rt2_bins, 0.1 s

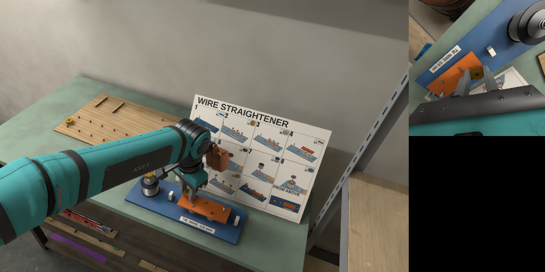R 483 -339 60, 0 0 -100, 72 69 0, 29. Camera -41 -347 763, 74 -4 -67, 1 -100 7

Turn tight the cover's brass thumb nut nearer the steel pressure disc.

0 128 128 128 128 128 88 209
